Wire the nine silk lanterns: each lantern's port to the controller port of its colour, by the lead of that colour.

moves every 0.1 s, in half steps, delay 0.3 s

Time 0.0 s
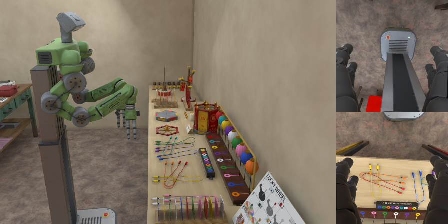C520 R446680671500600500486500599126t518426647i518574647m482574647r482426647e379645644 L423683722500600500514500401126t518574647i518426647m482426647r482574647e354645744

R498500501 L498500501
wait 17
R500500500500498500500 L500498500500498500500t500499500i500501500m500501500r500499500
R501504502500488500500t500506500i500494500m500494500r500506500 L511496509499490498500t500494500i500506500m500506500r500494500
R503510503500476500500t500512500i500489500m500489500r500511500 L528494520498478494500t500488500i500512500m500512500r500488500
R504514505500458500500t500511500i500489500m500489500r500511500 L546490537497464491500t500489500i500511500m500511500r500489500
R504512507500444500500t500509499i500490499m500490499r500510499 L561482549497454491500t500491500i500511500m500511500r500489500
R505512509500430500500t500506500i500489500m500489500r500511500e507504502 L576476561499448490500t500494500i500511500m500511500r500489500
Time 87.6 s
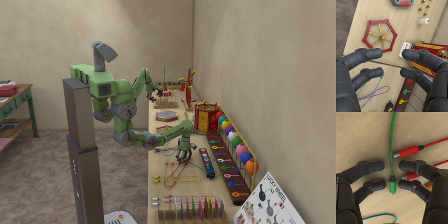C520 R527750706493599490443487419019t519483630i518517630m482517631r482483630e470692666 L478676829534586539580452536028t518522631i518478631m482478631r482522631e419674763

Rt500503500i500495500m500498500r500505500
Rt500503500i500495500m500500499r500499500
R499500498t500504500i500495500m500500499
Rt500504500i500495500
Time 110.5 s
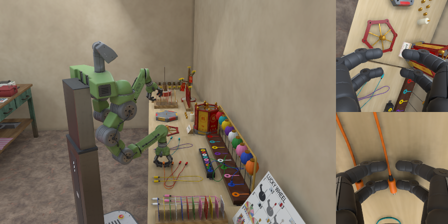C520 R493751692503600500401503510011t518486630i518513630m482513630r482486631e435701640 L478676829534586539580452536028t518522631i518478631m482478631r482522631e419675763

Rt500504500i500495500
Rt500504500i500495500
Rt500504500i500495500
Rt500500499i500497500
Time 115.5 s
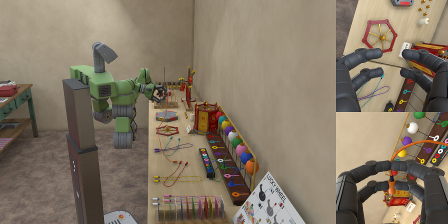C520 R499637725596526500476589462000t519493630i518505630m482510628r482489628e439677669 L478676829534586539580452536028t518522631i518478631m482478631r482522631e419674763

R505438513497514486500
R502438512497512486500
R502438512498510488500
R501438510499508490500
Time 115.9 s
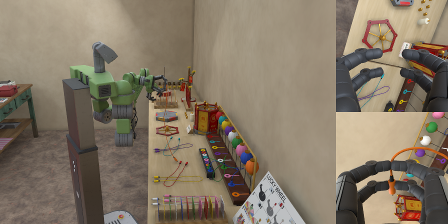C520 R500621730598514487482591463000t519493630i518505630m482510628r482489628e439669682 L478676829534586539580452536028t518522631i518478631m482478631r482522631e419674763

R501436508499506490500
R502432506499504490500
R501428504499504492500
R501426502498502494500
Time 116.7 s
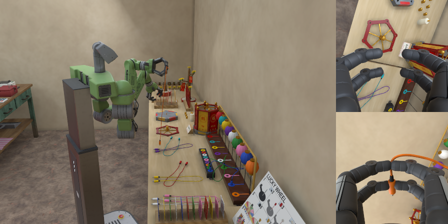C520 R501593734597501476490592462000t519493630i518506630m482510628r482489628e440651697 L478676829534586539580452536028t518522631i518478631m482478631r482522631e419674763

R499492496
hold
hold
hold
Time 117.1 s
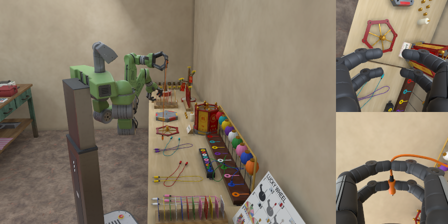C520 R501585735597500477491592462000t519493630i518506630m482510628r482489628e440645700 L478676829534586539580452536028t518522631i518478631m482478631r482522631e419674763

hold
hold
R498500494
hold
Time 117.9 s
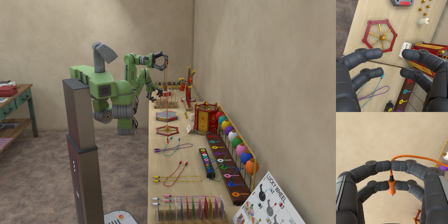C520 R501585734597500477491592462000t519493630i518506630m482510628r482489628e440645700 L478676829534586539580452536028t518522631i518478631m482478631r482522631e419674763

hold
hold
hold
hold
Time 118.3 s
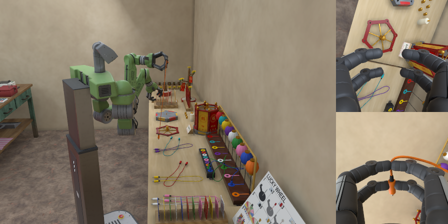C520 R501585734597500477491592462000t519493630i518506630m482510628r482489628e440645700 L478676829534586539580452536028t518522631i518478631m482478631r482522631e419674763

hold
hold
hold
hold
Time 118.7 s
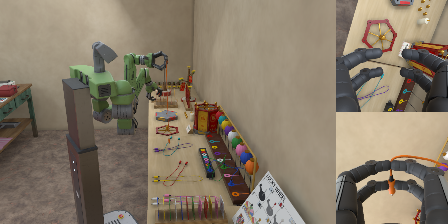C520 R501585734597500477491592462000t519493630i518506630m482510628r482489628e440645700 L478676829534586539580452536028t518522631i518478631m482478631r482522631e419674763

hold
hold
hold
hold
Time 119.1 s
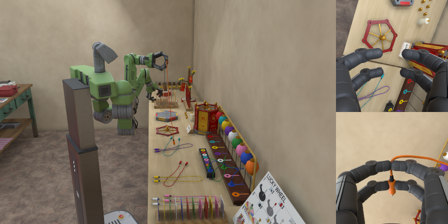C520 R501585734597500477491592462000t519493630i518506630m482510628r482489628e440645700 L478676829534586539580452536028t518522631i518478631m482478631r482522631e419674763

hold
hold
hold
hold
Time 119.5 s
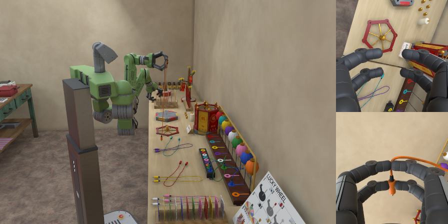C520 R501585734597500477491592462000t519493630i518506630m482510628r482489628e440645700 L478676829534586539580452536028t518522631i518478631m482478631r482522631e419674763

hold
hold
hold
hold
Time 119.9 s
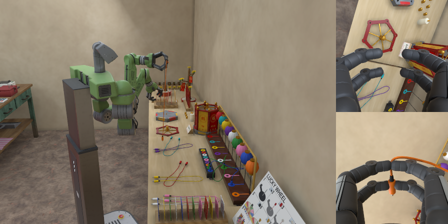C520 R501585734597500477491592462000t519493630i518506630m482510628r482489628e440645700 L478676829534586539580452536028t518522631i518478631m482478631r482522631e419674763

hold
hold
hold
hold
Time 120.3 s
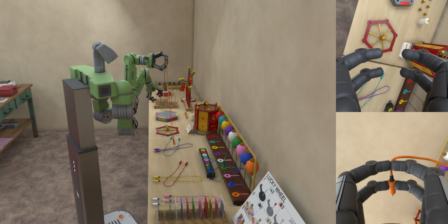C520 R501585734597500477491592462000t519493630i518506630m482510628r482489628e440645700 L478676829534586539580452536028t518522631i518478631m482478631r482522631e419674763

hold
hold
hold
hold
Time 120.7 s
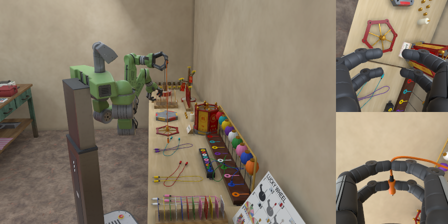C520 R501585734597500477491592462000t519493630i518506630m482510628r482489628e440645700 L478676829534586539580452536028t518522631i518478631m482478631r482522631e419674763

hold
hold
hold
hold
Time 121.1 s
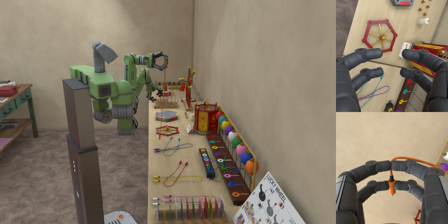C520 R501585734597500477491592462000t519493630i518506630m482510628r482489628e440645700 L478676829534586539580452536028t518522631i518478631m482478631r482522631e419674763

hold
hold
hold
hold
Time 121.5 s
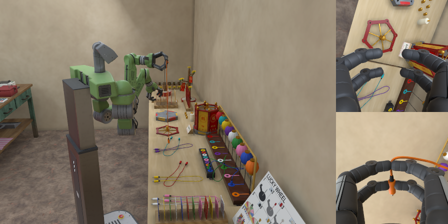C520 R501585734597500477491592462000t519493630i518506630m482510628r482489628e440645700 L478676829534586539580452536028t518522631i518478631m482478631r482522631e419674763

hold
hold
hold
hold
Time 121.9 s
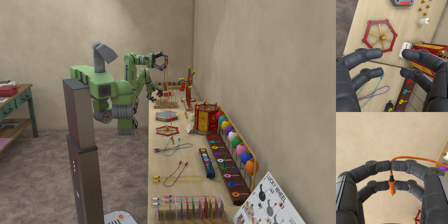C520 R501585734597500477491592462000t519493630i518506631m482510628r482489628e440645700 L478676829534586539580452536028t518522631i518478631m482478631r482522631e419674763

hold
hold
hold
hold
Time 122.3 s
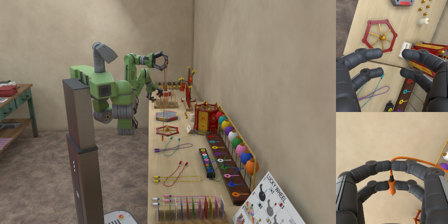C520 R501585734597500477491592462000t519493630i518506631m482510628r482489628e440645700 L478676829534586539580452536028t518522631i518478631m482478631r482522631e419674763

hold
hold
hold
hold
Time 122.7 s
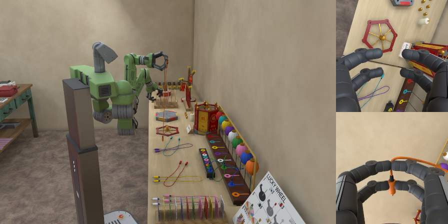C520 R501585734597500477491592462000t519493630i518506631m482510628r482489628e440645700 L478676829534586539580452536028t518522631i518478631m482478631r482522631e419674763

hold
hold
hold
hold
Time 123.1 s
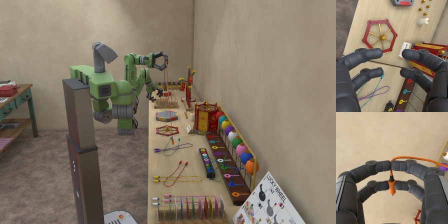C520 R501585734597500477491592462000t519493630i518506631m482510628r482489628e440645700 L478676829534586539580452536028t518522631i518478631m482478631r482522631e419674763

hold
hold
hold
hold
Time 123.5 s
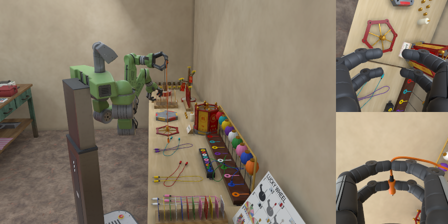C520 R501585734597500477491592462000t519493630i518506631m482510628r482489628e440645700 L478676829534586539580452536028t518522631i518478631m482478631r482522631e419674763

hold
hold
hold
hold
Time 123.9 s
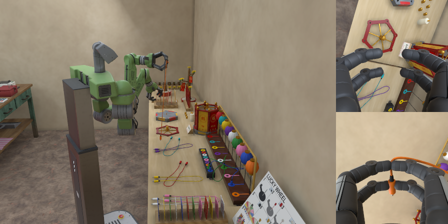C520 R501585734597500477491592462000t519493630i518506631m482510628r482489628e440645700 L478676829534586539580452536028t518522631i518478631m482478631r482522631e419674763

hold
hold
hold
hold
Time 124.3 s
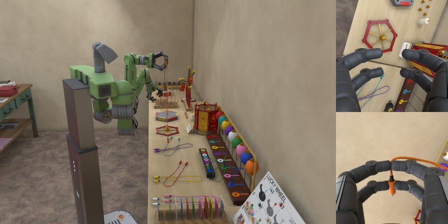C520 R501585734597500477491592462000t519493630i518506631m482510628r482489628e440645700 L478676829534586539580452536028t518522631i518478631m482478631r482522631e419674763

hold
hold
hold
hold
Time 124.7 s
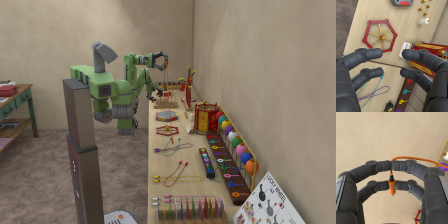C520 R501585734597500477491592462000t519493630i518506631m482510628r482489628e440645700 L478676829534586539580452536028t518522631i518478631m482478631r482522631e419674763

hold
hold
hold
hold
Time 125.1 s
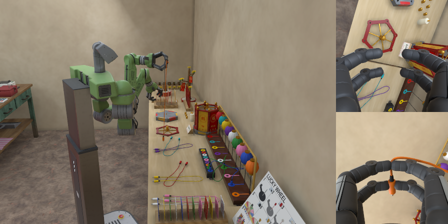C520 R501585734597500477491592462000t519493630i518506631m482510628r482489628e440645700 L478676829534586539580452536028t518522631i518478631m482478631r482522631e419674763

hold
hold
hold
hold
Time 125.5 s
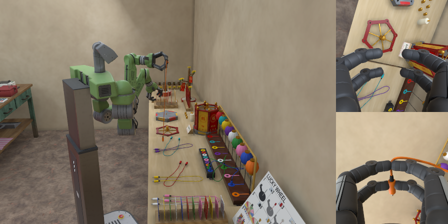C520 R501585734597500477491592462000t519493630i518506631m482510628r482489628e440645700 L478676829534586539580452536028t518522631i518478631m482478631r482522631e419674763

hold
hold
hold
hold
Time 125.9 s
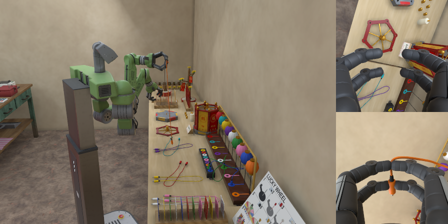C520 R501585734597500477491592462000t519493630i518506631m482510628r482489628e440645700 L478676829534586539580452536028t518522631i518478631m482478631r482522631e419674763

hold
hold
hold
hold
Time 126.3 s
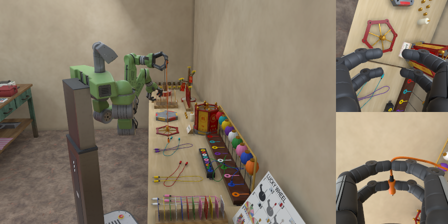C520 R501585734597500477491592462000t519493630i518506631m482510628r482489628e440645700 L478676829534586539580452536028t518522631i518478631m482478631r482522631e419674763

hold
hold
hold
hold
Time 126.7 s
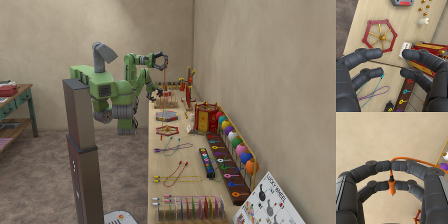C520 R501585734597500477491592462000t519493630i518506631m482510628r482489628e440645700 L478676829534586539580452536028t518522631i518478631m482478631r482522631e419674763

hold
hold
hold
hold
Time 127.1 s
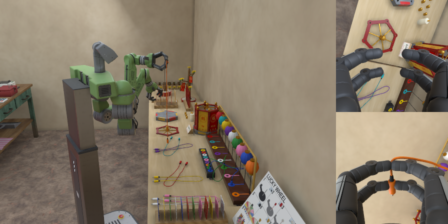C520 R501585734597500477491592462000t519493630i518506631m482510628r482489628e440645700 L478676829534586539580452536028t518522631i518478631m482478631r482522631e419674763

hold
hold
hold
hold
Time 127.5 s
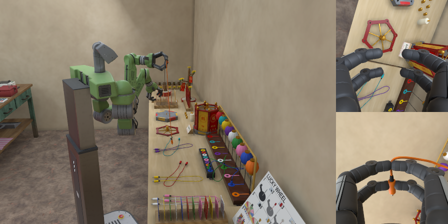C520 R501585734597500477491592462000t519493630i518506631m482510628r482489628e440645700 L478676829534586539580452536028t518522631i518478631m482478631r482522631e419674763

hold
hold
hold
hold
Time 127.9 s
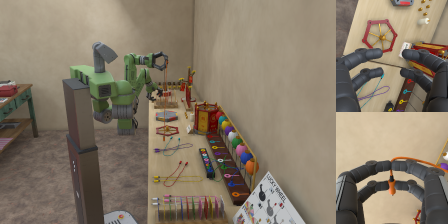C520 R501585734597500477491592462000t519493630i518506631m482510628r482489628e440645700 L478676829534586539580452536028t518522631i518478631m482478631r482522631e419674763

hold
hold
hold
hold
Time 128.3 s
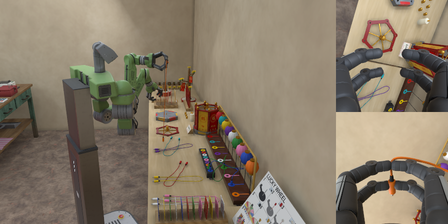C520 R501585734597500477491592462000t519493630i518506631m482510628r482489628e440645700 L478676829534586539580452536028t518522631i518478631m482478631r482522631e419674763

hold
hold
R501498491
R509496476500502500500
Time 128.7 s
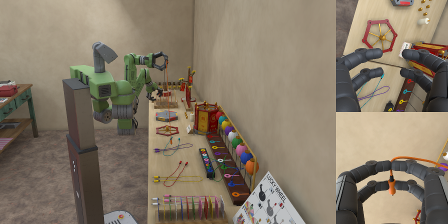C520 R501585734597500477491592462000t519493630i518506631m482510628r482489628e440645700 L478676829534586539580452536028t518522631i518478631m482478631r482522631e419674763

R519496456497502499500
R532502432491506499500
R541516416480512498500
R547544408466514499500
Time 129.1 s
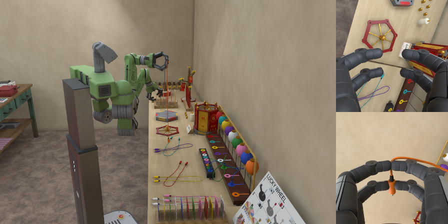C520 R502585732597500476491592462000t519493630i518506631m482510628r482489628e440645699 L478676829534586539580452536028t518522631i518478631m482478631r482522631e419674763

R547572408454512501500
R542596420446508504500
R534610433444504509500
R532620447441502514500
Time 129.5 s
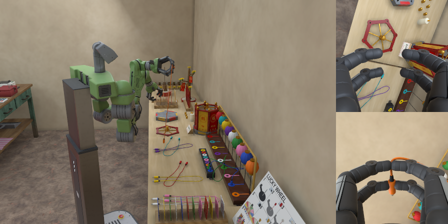C520 R512591714595493470489583446000t519493630i518506631m482510628r482489628e445655691 L478676829534586539580452536028t518522631i518478631m482478631r482522631e419674763

R533624455442502516500
R539624459446504521500
R544622462451510523500
R549620464458532527500
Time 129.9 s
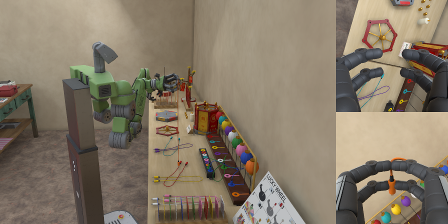C520 R520615702595486473484553417000t519493630i518506631m482510628r482489628e446676669 L478676829534586539580452536028t518522631i518478631m482478631r482522631e419674763

R554618467465552527500
R560614471475554526500
R564612470484544520500
R564608463493524511500
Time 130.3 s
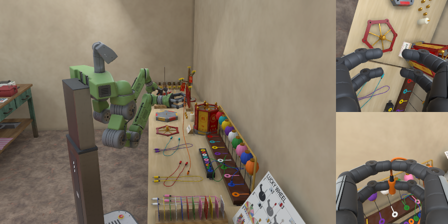C520 R529638694594491467469521407000t519493630i518506631m482510628r482489628e444684655 L478675829534586539580452536028t518522631i518478631m482478631r482522631e419674763

R563608462499508504500
R563610462
R564610465
R562612470
